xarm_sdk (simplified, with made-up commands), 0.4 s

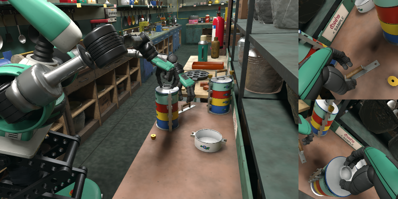R 610 79 202, 0 0 -100, 94 -35 0, 34, tips 15 21 124, 24 70 125, 6 71 125, -10 43 56, -22 42 51. L 736 227 62, 0 2 -100, -55 84 2, 32, tips 15 -23 124, 24 -70 125, 7 -71 125, -10 -40 66, -21 -39 60. Base. Camera 433 -803 507, 10 92 -38, 99 -13 -6
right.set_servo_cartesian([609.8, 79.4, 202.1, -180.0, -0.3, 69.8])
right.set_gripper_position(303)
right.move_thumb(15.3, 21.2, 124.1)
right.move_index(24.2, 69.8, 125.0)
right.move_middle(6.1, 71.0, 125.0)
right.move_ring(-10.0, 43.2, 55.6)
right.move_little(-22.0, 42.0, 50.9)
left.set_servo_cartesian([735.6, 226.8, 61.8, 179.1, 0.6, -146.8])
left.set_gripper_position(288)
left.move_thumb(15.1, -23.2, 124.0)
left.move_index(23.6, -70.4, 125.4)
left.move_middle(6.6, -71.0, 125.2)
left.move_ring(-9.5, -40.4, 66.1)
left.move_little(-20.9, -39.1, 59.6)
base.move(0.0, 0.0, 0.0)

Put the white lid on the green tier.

right.set_servo_cartesian([608.5, 81.1, 196.4, -180.1, 0.4, 69.7])
right.set_gripper_position(170)
right.move_thumb(17.2, 45.7, 117.1)
right.move_index(22.5, 58.0, 122.1)
right.move_middle(5.9, 59.0, 121.1)
right.move_ring(-10.2, 43.4, 55.4)
right.move_little(-21.6, 42.0, 50.9)
left.set_servo_cartesian([735.5, 226.7, 61.9, 179.1, 0.7, -146.8])
left.set_gripper_position(287)
left.move_thumb(14.7, -22.5, 124.3)
left.move_index(23.7, -70.0, 125.6)
left.move_middle(6.8, -70.6, 125.4)
left.move_ring(-9.5, -40.3, 66.0)
left.move_little(-21.4, -39.1, 59.5)
base.move(0.0, 0.1, 0.0)
